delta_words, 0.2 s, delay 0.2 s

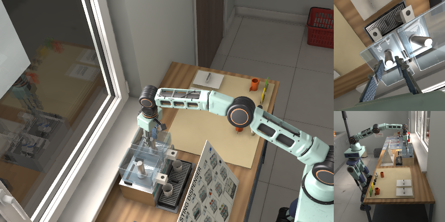R -183 1351 1028, -9 100 4, -58 -2 -82, 40. Base. Camera 1583, -6 75 66, 100 8 0

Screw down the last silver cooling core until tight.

R right 0 cw 3 close 14 B500500500
